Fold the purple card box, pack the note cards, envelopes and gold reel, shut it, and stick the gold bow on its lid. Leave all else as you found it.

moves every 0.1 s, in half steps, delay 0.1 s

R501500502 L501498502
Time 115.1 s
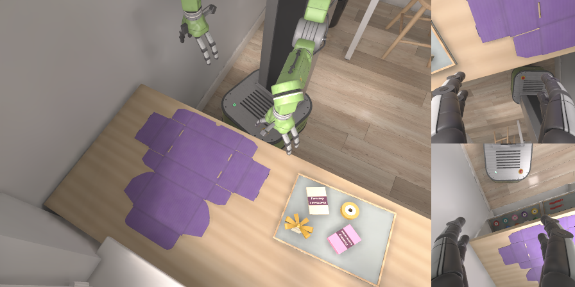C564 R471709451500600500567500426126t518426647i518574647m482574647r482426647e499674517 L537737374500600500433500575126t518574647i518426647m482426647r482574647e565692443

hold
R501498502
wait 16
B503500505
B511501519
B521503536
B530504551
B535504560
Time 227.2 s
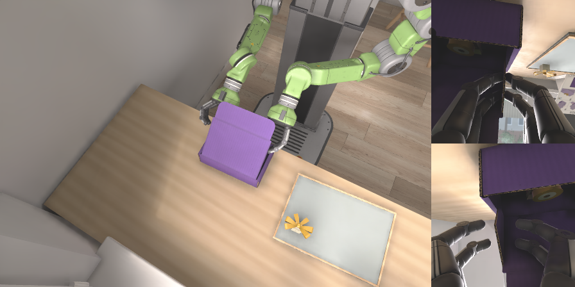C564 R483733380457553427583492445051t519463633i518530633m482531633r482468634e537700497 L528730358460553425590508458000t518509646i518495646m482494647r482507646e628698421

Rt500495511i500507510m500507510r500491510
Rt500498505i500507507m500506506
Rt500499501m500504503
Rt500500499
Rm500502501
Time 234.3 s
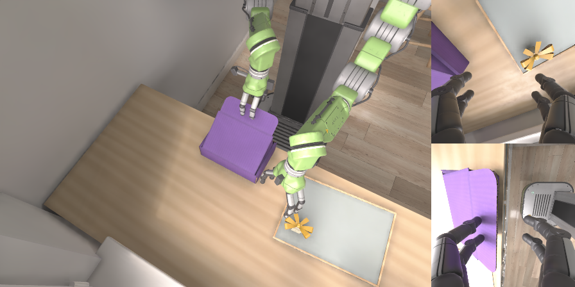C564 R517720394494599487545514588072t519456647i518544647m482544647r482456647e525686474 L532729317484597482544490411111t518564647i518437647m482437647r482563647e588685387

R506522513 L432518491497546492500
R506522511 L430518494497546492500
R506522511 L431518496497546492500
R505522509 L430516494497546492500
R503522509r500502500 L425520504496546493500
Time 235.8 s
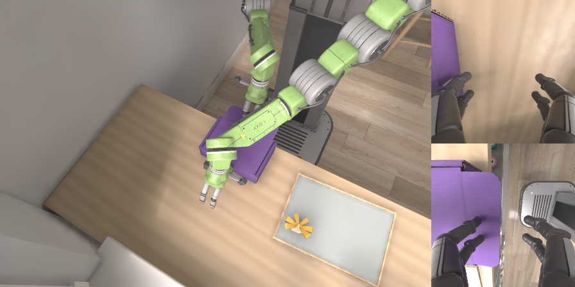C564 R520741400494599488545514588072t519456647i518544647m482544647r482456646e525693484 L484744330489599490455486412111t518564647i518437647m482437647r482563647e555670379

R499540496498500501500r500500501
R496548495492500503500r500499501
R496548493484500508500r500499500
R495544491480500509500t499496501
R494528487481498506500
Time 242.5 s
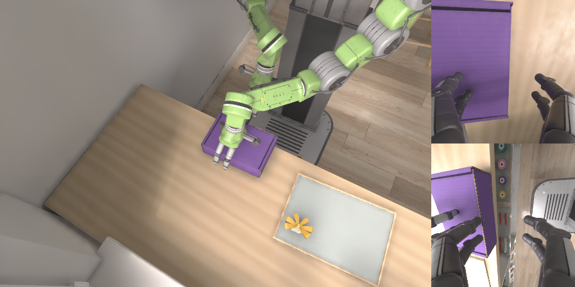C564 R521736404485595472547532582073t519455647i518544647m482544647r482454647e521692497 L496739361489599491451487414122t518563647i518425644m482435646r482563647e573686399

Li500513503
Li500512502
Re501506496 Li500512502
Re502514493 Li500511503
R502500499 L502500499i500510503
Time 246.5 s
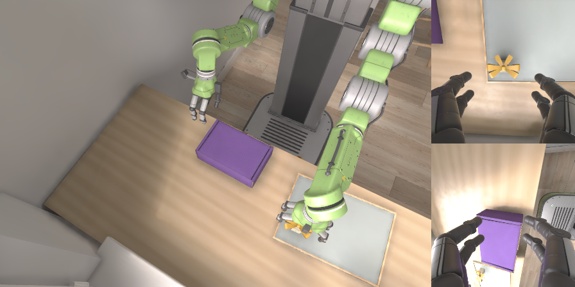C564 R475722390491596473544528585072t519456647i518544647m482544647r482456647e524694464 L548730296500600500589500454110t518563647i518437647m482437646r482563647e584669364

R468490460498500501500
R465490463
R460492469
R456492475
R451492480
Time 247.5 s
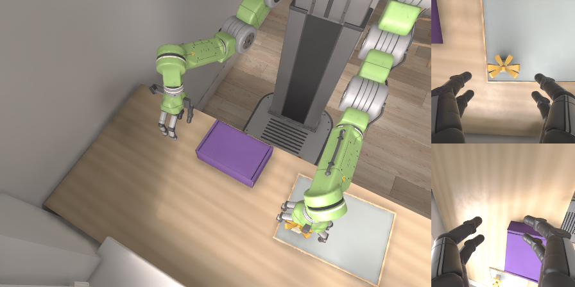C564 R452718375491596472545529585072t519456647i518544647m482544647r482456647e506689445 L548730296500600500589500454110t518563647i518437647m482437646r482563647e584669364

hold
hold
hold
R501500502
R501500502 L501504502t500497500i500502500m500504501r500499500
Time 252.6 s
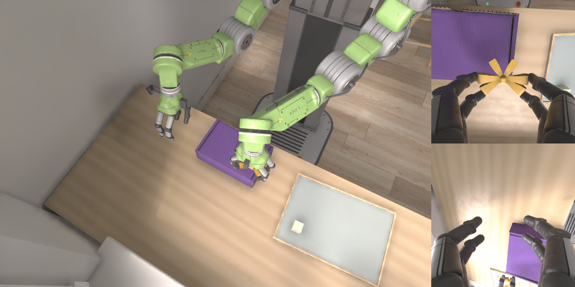C564 R451718375491596472544529585072t519456647i518544647m482544647r482456647e505689444 L511730343500600499586499450082t519549646i518451647m482460646r482540646e574673388

L434496585501504502500
L439504582501504502500
L454526564
L470546544502502499500
L485542520
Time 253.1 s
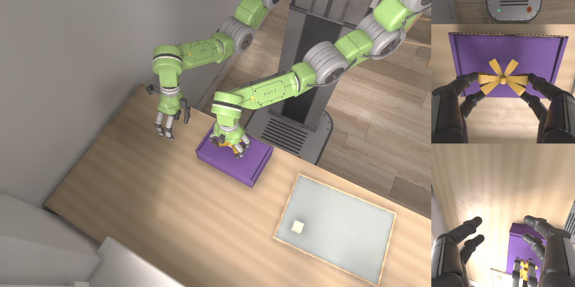C564 R450718375491596472544529585072t519456647i518544647m482544647r482456647e505689444 L495734364500600500585499447082t519549646i518451647m482460646r482540646e566672396

L497528505
L504520501
L504516501
L504508501
hold
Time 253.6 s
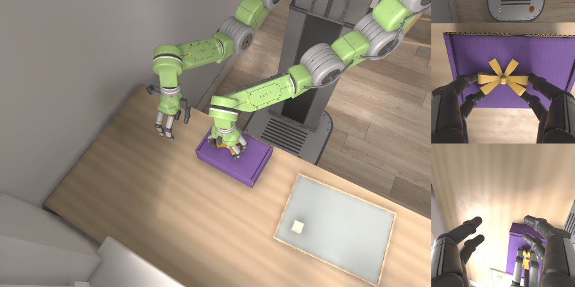C564 R451718375491596472544529585072t519456647i518544647m482544647r482456647e505689444 L494740365500600500585500447082t519549646i518451646m482460646r482540646e564674396

hold
L502500499
hold
hold
hold
L503498501
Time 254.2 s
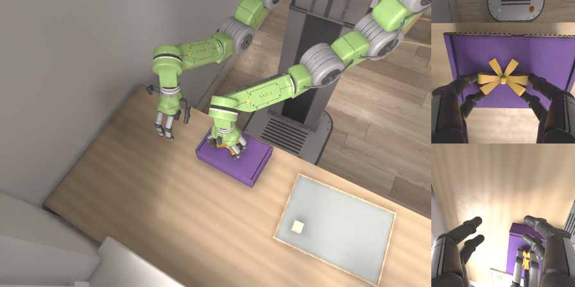C564 R451718375491596472544529585072t519456647i518544647m482544647r482456647e505689444 L494740365500600500585500447082t519549646i518451646m482460646r482540646e564674396

hold
hold
hold
Lt500482499i501525497m501523496r501478496
Lt500492500i500512500m500511499r500489499
Lt500501500i500500501m500500501r500500501
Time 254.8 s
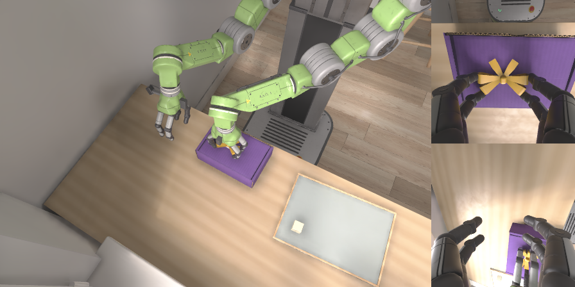C564 R451718375491596472544529585072t519456647i518544647m482544647r482456647e505689444 L494740365500600500585500447082t519549646i518451646m482460646r482540646e564674396

Li500499500m500499500r500501500
Lt500501500i500499500m500499500r500501500
Lt500502500i500499500m500499500r500502500
Lt500503500i500497500m500497500r500503500
Lt500508500i500491500m500485500r500514500
Lt500512500i500487500m500481500r500518500
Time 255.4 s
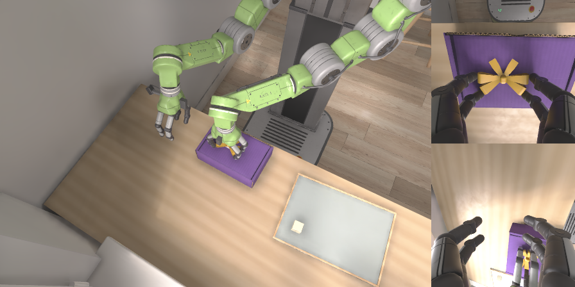C564 R450718375491596472544529585072t519456647i518544647m482544647r482456647e505689444 L494740365500600500585500447091t519553646i518447647m482456647r482544647e564674396

Lt500511500i500489500m500483499r500517499
Lt500505500i500495500m500491499
Li500500499
Lt499498500i500502500m500499500
hold
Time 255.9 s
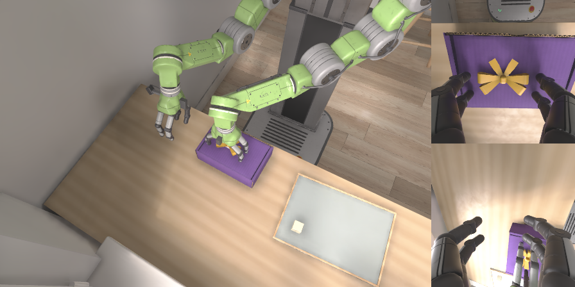C564 R451718375491596472544529585072t519456647i518544647m482544647r482456647e505689444 L494740365500600500585500447113t519564647i518435647m482437646r482563646e564674396

Lt500499500
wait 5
L504500501
L504484501
L504458501
L519440500
L545434496
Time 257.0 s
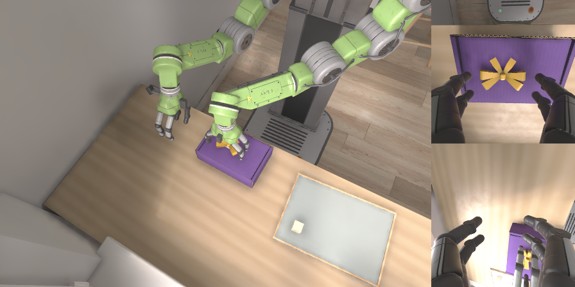C564 R450718375491596472544529585072t519456647i518544647m482544647r482456647e505689444 L494734365500600500585500447110t519563647i518437647m482437646r482563646e565673396

L571442491500500500500
L589458489
L597472489
L599476488
L599478488e563504517
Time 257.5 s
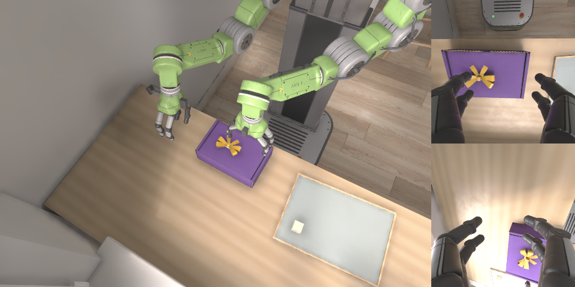C564 R451718375491596472544529585072t519456647i518544647m482544647r482456647e505689444 L515721362499600500585501447110t519563647i518437647m482437646r482563646e580672400

L597478489e559514518
Re499502498 L592478490e550518517
L583480491
L557486494
L527496499
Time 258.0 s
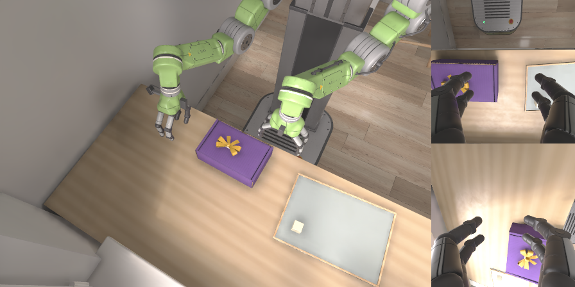C564 R451718375491596472544529585072t519456647i518544647m482544647r482456647e505689444 L539716359499600500585501447110t519563647i518437647m482437646r482563646e596675406

hold
hold
hold
hold
hold
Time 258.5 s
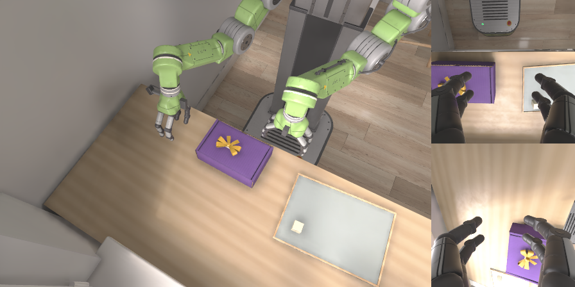C564 R451718375491596472544529585072t519456647i518544647m482544647r482456647e505689444 L541716359500600500585500447110t519563647i518437647m482437646r482563646e598674406

hold
hold
hold
hold
hold
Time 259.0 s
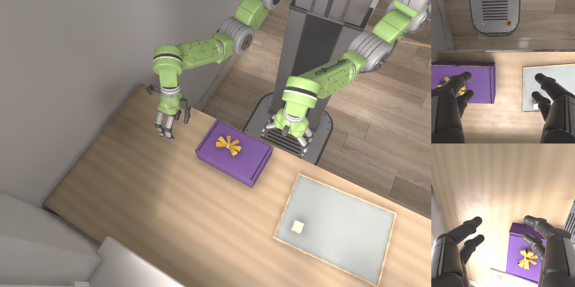C564 R451718375491596472544529585072t519456647i518544647m482544647r482456647e505689444 L541716359500600500585500447110t519563647i518437647m482437646r482563646e598674406

hold
hold
hold
hold
hold
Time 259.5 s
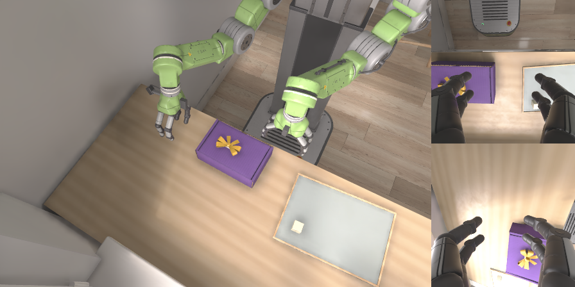C564 R451718375491596472544529585072t519456647i518544647m482544647r482456647e505689444 L541716359500600500585500447110t519563647i518437647m482437646r482563646e598674406

done
